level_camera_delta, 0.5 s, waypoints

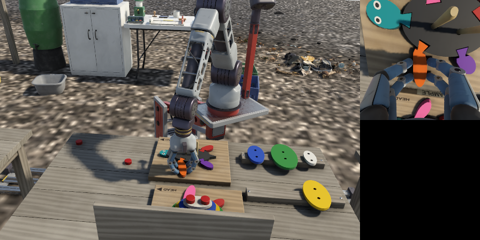R 20 716 910, 0 100 0, 99 0 12, 27, tips 18 -21 146, 18 22 146, -18 21 146, -18 -22 146. Camera 752, 1 49 87, 100 -2 0

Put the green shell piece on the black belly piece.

R517474505500500500519t500490501i500510501m500510501r500490501
